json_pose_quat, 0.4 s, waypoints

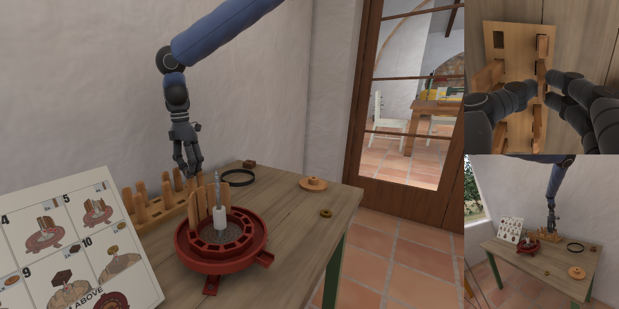R 802 -498 128, -5 1 -100, -92 38 5, 6, tips 0 -15 177, 15 13 178, -15 13 178. Base. Camera 427 132 418, 30 -90 -31, -95 -30 -5
{"arm": {"position": [0.802, -0.498, 0.128], "rotation": [0.018, 0.556, -0.831, -0.021], "gripper": 0.006, "thumb": [0.000, -0.015, 0.177], "index": [0.015, 0.013, 0.178], "middle": [-0.015, 0.013, 0.178]}, "base": [0.000, 0.000, 0.000]}

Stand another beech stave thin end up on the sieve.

{"arm": {"position": [0.737, -0.483, 0.178], "rotation": [0.015, 0.704, -0.710, -0.013], "gripper": 0.000, "thumb": [0.000, -0.002, 0.171], "index": [0.015, 0.003, 0.174], "middle": [-0.015, 0.004, 0.175]}}
